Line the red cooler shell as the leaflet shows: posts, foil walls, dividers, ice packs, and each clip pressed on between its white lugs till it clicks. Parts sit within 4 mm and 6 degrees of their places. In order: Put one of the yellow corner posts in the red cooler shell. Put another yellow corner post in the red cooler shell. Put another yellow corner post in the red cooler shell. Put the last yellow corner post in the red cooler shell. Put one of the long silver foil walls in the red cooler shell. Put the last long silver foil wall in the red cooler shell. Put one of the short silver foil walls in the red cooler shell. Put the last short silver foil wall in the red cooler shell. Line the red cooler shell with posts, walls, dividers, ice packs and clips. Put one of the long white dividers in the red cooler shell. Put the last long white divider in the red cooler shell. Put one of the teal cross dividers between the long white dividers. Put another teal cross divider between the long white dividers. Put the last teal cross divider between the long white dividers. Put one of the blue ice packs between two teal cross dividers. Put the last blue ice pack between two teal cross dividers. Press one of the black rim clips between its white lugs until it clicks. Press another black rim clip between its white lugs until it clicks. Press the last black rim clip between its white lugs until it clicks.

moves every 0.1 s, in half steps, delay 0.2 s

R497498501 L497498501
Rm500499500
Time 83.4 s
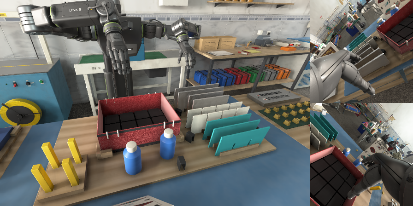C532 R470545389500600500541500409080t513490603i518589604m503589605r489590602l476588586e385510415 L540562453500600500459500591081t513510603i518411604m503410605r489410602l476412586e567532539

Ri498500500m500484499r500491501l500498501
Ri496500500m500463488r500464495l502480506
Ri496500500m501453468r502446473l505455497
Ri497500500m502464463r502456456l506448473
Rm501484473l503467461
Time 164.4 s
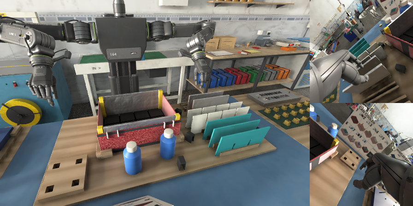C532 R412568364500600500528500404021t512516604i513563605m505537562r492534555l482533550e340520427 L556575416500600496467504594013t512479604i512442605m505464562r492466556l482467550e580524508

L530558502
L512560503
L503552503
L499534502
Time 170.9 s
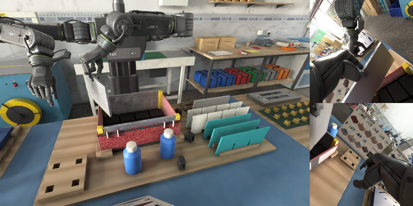C532 R411568364500600500528500404021t512516604i513563605m505537562r492534555l482533550e340520427 L446552375496600492595506531000t517470604i514455606m505462553r491464547l482465543e529513431

L505498504
Lt499487495
hold
Lt498488496i503514494
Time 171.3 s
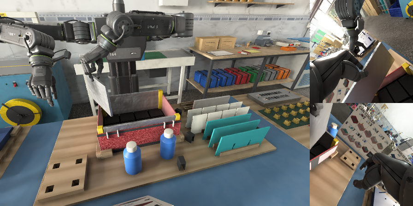C532 R411568364500600500528500404021t512516604i513563605m505537562r492534555l482533550e340520427 L447552376496600492595506532000t517470604i514455606m505462553r491464547l482465543e529513431

hold
hold
Li499514494l501501501
Lt503488496
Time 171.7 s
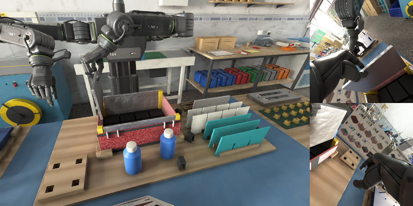C532 R411568364500600500528500404021t512516604i513563605m505537562r492534555l482533550e340520427 L447552376496600492595506532000t514470604i518455606m505462553r491464547l482465543e529513431

Lt505488496i499512495
Ll501501501
Lt503487495
hold
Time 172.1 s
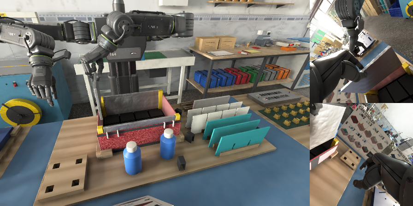C532 R411568364500600500528500404021t512516604i513563605m505537562r492534555l482533550e340520427 L447552376496600492595506532000t515471604i514455606m505462553r491464547l482466543e529513431

hold
hold
hold
L501498503498502499500
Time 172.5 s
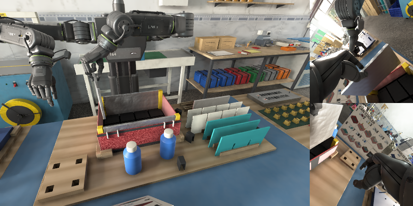C532 R411568364500600500528500404021t512516604i513563605m505537562r492534555l482533550e340520427 L447552376496600492595506532000t515470604i514455606m505462553r491464548l482466544e529513431

L501498503498506499500
L500498504496508500500
L500500504496508500500e496500498
L502500505496508500500
L502498505496508500500
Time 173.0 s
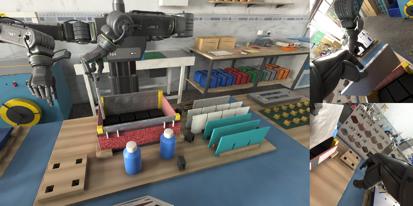C532 R411568364500600500528500404021t512516604i513563605m505537562r492534555l482533550e340520427 L447552376496600491595506529000t515470604i514455606m505462553r491464548l482466544e529514431

L502498505496510500500
L500498504496510500500
L501498503496510500500
L501498503496508500500
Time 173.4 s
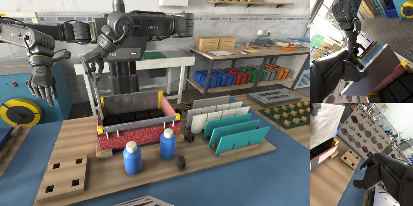C532 R411568364500600500528500404021t512516604i513563605m505537562r492534555l482533550e340520427 L447552376496599489597507524000t515470604i514455606m505462553r491464548l482466544e530514431

L500500504496508500500
L500500504496506500500
hold
hold
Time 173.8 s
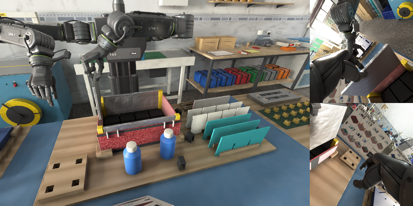C532 R411568364500600500528500404021t512516604i513563605m505537562r492534555l482533550e340520427 L447552376495599487598508519000t515470604i514455606m505462553r491464548l482466544e530515431

L503498503500502500500
hold
hold
hold
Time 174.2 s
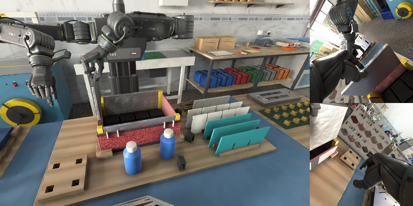C532 R411568364500600500528500404021t512516604i513563605m505537562r492534555l482533550e340520427 L446552376495599486598508517000t515470604i514455606m505462553r491464548l482466544e530515430

L501506503497500501500
L501512503
L501520503
L501522503
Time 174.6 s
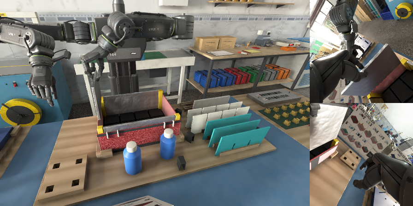C532 R411568364500600500528500404021t512516604i513563605m505537562r492534555l482533550e340520427 L447552376494599485598508517000t515470604i514455606m505462553r491464548l482466544e530515430

L499518506
L500514511
L501510509
L502508505
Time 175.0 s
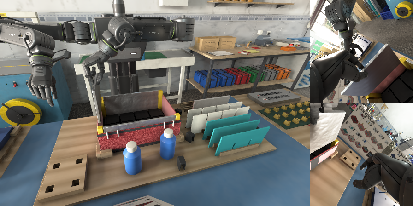C532 R411568364500600500528500404021t512516604i513563605m505537562r492534555l482533550e340520427 L446556376494599485598508517000t515470604i514455606m505462553r491464548l482466544e530517430

L503510499504502502500
L505516493507502503500
L504528491509500504500
L504542491507500503500
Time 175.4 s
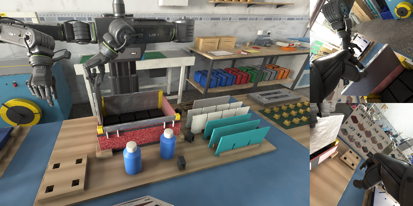C532 R411568364500600500528500404021t512516604i513563605m505537562r492534555l482533550e340520427 L446558376494599486598508516000t515470604i514455606m505462553r491464548l482466544e531518430

L500560496506500502500e490538493
L496574498501500503500e492542494
L496582500e493542497
L496582500
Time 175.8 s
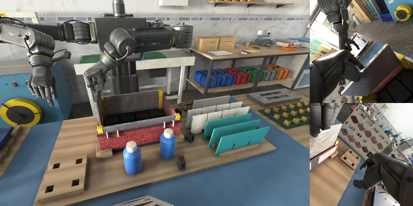C532 R411568364500600500528500404021t512516604i513563605m505537562r492534555l482533550e340520427 L447565375492599490598509517000t515470604i514455606m505462553r491464548l482466544e529523429

L497570501
L499556502
L498546504
L500538504
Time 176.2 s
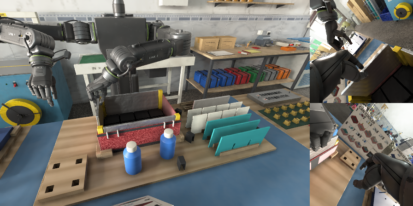C532 R411568364500600500528500404021t512516604i513563605m505537562r492534555l482533550e340520427 L446577374491599490598510516000t515470604i514455606m505462553r491464548l482466544e528530429

L498530504501500498500
L499522502
L499516502502500496500
L499512502
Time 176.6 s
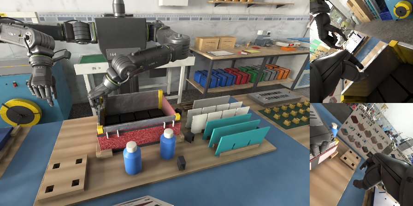C532 R411568364500600500528500404021t512516604i513563605m505537562r492534555l482533550e340520427 L445584374492599490598510517000t515470604i514455606m505462553r491464548l482466544e528534429

hold
hold
hold
Lt501490497i501509497l500501501
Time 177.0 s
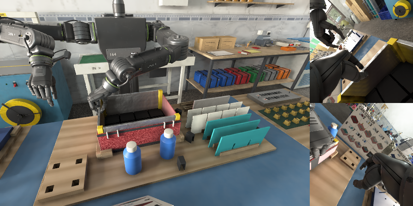C532 R411568364500600500528500404021t512516604i513563605m505537562r492534555l482533550e340520427 L445586374493599491598508517000t515470604i514455606m505462553r491464548l482466544e526535429

L499498502t500497499i500503499
Lt500501500i500499500l500499500
L497498501t500501500l500499500
Lt500502500i500498500
Lt500502500i500498500
L499488502t499505500i499493500m500500501r500501501
L501476503t499509500i499489500m500500502r500500501l500500502
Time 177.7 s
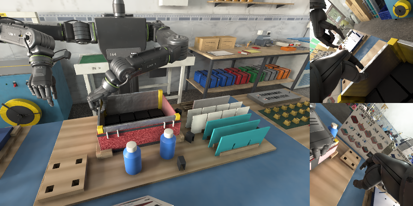C532 R411568364500600500528500404021t512516604i513563605m505537562r492534555l482533550e340520427 L445586374493599491598508517003t515473604i514454606m505462553r491464548l482466544e526535429

L503456503t498508500m500501506r501503503l500500503e504470500
L508440506500498500500t498503500m500501507r500501505l501501502
L524440510500492500500t499498500r500500504l501500502
L544452514502482501500m500500502r500500503
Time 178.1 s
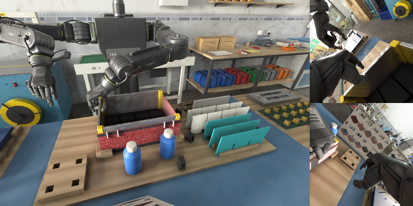C532 R411568364500600500528500404021t512516604i513563605m505537562r492534555l482533550e340520427 L445583374493599491598508517015t514481605i513444606m505462555r491465549l481466546e526534428

L574470521502470501500i499501499m500500502r500501502l500500501
L602484526501460503500r500501502l500500501
L619492531503454503500r500500502l500500501e606458558
L627496535503452503500m500500501l500500501e602458566
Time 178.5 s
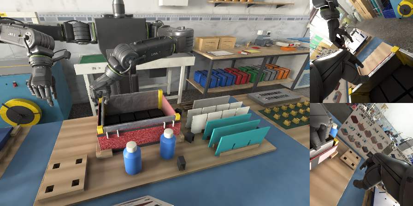C532 R411568364500600500528500404021t512516604i513563605m505537562r492534555l482533550e340520427 L450575375494599490596508525014t513479605i513442606m505463560r492466554l482466548e533527431

L627498535504450502500l500500501
L627500535504450502500
L627500535504450502500
L628500535504450502500
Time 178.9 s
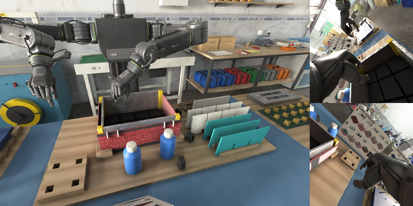C532 R412568364500600500528500404021t512516604i513563605m505537562r492534555l482533550e340520427 L470574380495599490586510550013t513479605i513443605m505463562r492466555l482466549e550520441

L629500534504450500500
L629500534504450500500e563494586
L629500534504450500500
L629500534504450502500
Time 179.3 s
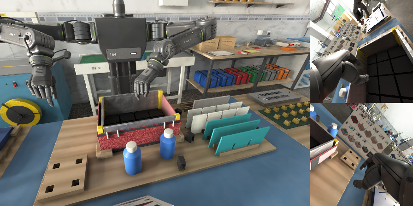C532 R411568364500600500528500404021t512516604i513563605m505537562r492534555l482533550e340520427 L491574386496599490569510572013t513479605i513443605m505463562r492466555l482466549e564518455

L629500534504448502500
L629500534504448502500
L630500532504448500500
L630500532503450499500e528510586
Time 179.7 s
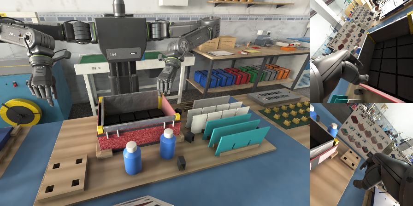C532 R412568364500600500528500404021t512516604i513563605m505537562r492534555l482533550e340520427 L511574391498600491545509589013t513479605i513443605m505463562r492466555l482466549e573518470

L630500532503450499500e522508581
L629500534504448500500
L629500534504448500500
L629502534504448500500
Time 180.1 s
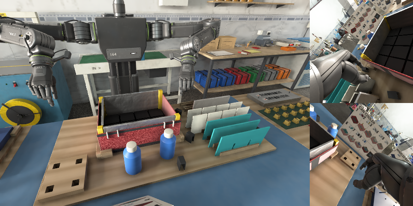C532 R412568364500600500528500404021t512516604i513563605m505537562r492534555l482533550e340520427 L532574397499600492518508598013t513479605i512443605m505463562r492466555l482466549e578521485

L626500532503450499500
L620502530503452499500
L600508525503460499500
L578520520503468499500
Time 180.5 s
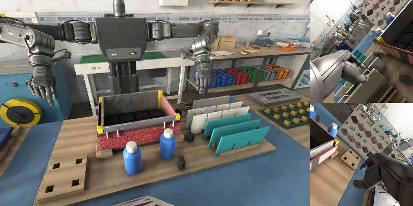C532 R412568364500600500528500404021t512516604i513563605m505537562r492534555l482533550e340520427 L553574402500600494490506599013t513479605i512443605m505463562r492466555l482466549e580523497

L551540513503480499500
L529558508
L513564506
L503554503500498500500
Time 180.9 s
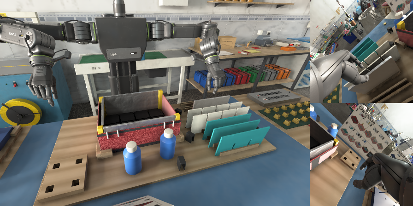C532 R412568364500600500528500404021t512516604i513563605m505537562r492534555l482533550e340520426 L567577406501600495470505595013t513479605i512443605m505463562r492466555l482466549e580525503

L499534502
L499516502
hold
hold
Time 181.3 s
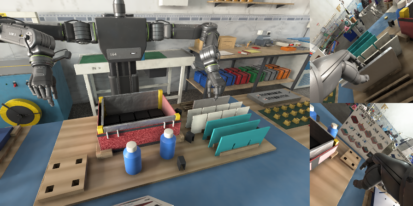C532 R412568364500600500528500404021t512516604i513563605m505537562r492534555l482533550e340520426 L569587406501600496468504595013t513479605i512443605m505463562r492466555l482466549e580527502

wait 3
L497500501
hold
hold
L497498501
